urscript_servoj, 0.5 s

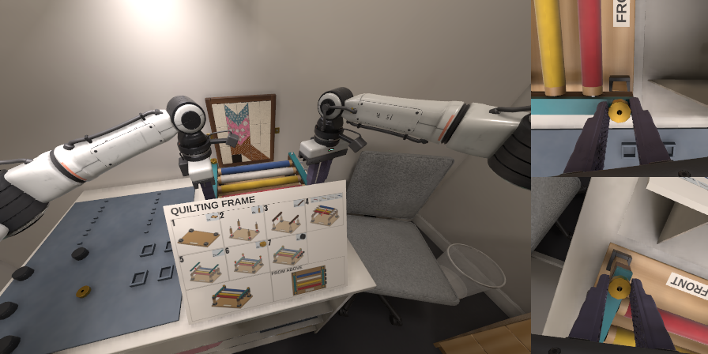R joints 99 24 -101 69 -79 86 -161, 568 -156 161, 0 1 -100, -41 91 1, 27. L joints 81 32 -73 90 82 -102 166, 503 156 161, 0 0 -100, -94 -35 0, 27. Torso joints 392. Base. Head 0 40. Camera 155 0 551, 77 0 -64, 0 -100 0
servoj([1.7278, 0.4217, -1.7703, 1.2033, -1.3822, 1.4957, -2.8081]) # right
rq_move(202) # right
servoj([1.4100, 0.5566, -1.2694, 1.5639, 1.4302, -1.7803, 2.8949]) # left
rq_move(202) # left
set_torso([0.392])
set_base([0.000, 0.000, 0.0000])
set_head([0.0006, 0.6997])

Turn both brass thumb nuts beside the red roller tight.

servoj([1.7590, 0.4123, -1.8228, 1.2030, -1.3441, 1.4708, -1.9896]) # right
rq_move(255) # right
servoj([1.4336, 0.5645, -1.3006, 1.5660, 1.4537, -1.7603, 2.0825]) # left
rq_move(255) # left
set_torso([0.391])
set_head([0.0016, 0.6997])
